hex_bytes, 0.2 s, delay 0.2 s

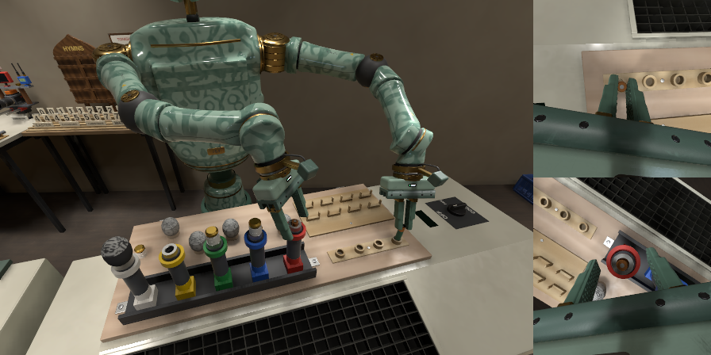R 46 369 355, 31 93 -20, -53 0 -85, 64. L 330 458 424, -1 91 -43, -100 0 3, 13. Base. Camera 523, -2 58 82, 100 4 0

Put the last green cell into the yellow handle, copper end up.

77883664181479B7ED69E8069F5731800800800FFF800800800
